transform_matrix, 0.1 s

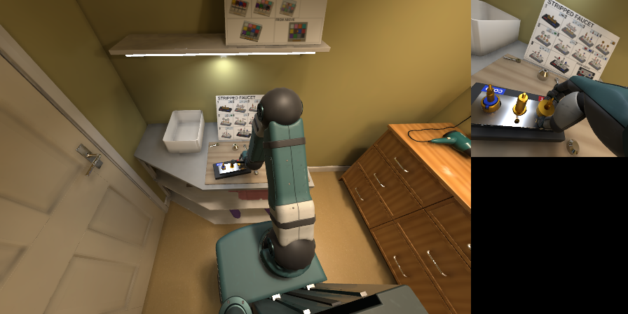R 540 12 69, 13 26 -96, 92 -38 2, 32, tips 15 26 125, 24 73 126, 7 71 124. Base. Head -12 52. Camera 14 157 821, 61 -13 -78, -21 -98 0
matrix: 0.364 0.923 0.125 0.540 0.885 -0.385 0.261 0.012 0.289 0.016 -0.957 0.069; gripper: 0.032; thumb: 0.015 0.026 0.125; index: 0.024 0.073 0.126; middle: 0.007 0.071 0.124
base: 0.000 0.000 0.000
head: -0.211 0.900

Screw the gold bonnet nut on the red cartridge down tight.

matrix: 0.031 0.999 0.008 0.540 0.999 -0.032 0.015 0.013 0.016 0.007 -1.000 0.070; gripper: 0.043; thumb: 0.015 0.018 0.125; index: 0.024 0.077 0.126; middle: 0.007 0.077 0.125
